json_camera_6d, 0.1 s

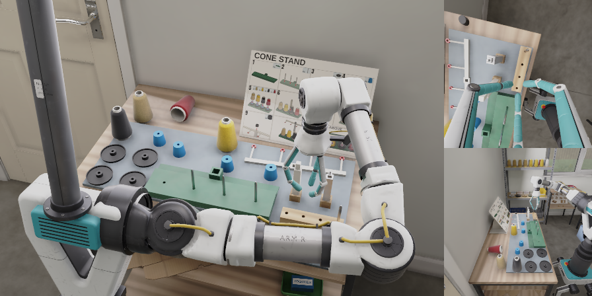R 218 101 1299, 3 73 68, -57 57 -59, 26, tips 0 -19 199, 17 10 199, -17 10 199. Base. Camera 1103, -4 -74 -68
{"arm": {"position": [0.218, 0.101, 1.299], "rotation": [0.820, 0.368, -0.439, -0.572, 0.572, -0.588], "gripper": 0.026, "thumb": [0.000, -0.019, 0.199], "index": [0.017, 0.010, 0.199], "middle": [-0.017, 0.010, 0.199]}, "base": [0.000, 0.000, 0.000]}

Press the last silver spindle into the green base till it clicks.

{"arm": {"position": [0.278, 0.118, 1.284], "rotation": [0.819, 0.363, -0.444, -0.572, 0.573, -0.587], "gripper": 0.026, "thumb": [0.000, -0.019, 0.199], "index": [0.017, 0.010, 0.199], "middle": [-0.017, 0.010, 0.199]}, "base": [0.000, 0.000, 0.000]}
